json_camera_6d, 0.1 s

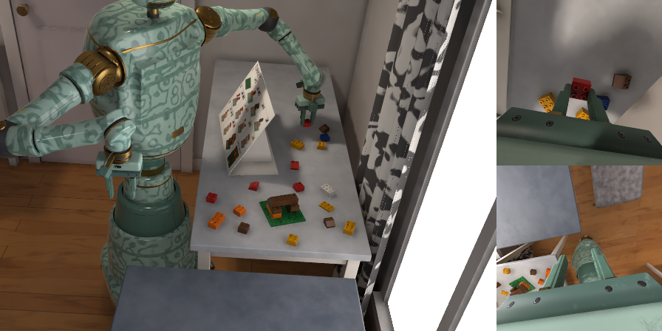R -336 74 1457, -7 80 60, -100 -5 -6, 45. L 244 -180 2273, -7 79 61, 96 -11 25, 31. Base. Camera 1265, 7 -80 -60
{"right": {"position": [-0.336, 0.074, 1.457], "rotation": [0.014, 0.601, -0.799, -0.997, -0.050, -0.056], "gripper": 0.045}, "left": {"position": [0.244, -0.180, 2.273], "rotation": [-0.263, -0.600, 0.756, 0.963, -0.109, 0.249], "gripper": 0.031}, "base": [0.000, 0.000, 0.000]}

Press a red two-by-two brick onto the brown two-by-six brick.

{"right": {"position": [-0.336, 0.074, 1.457], "rotation": [0.014, 0.603, -0.797, -0.997, -0.050, -0.055], "gripper": 0.045}, "left": {"position": [0.225, -0.172, 2.224], "rotation": [-0.313, -0.592, 0.742, 0.947, -0.133, 0.293], "gripper": 0.021}, "base": [0.000, 0.000, 0.000]}
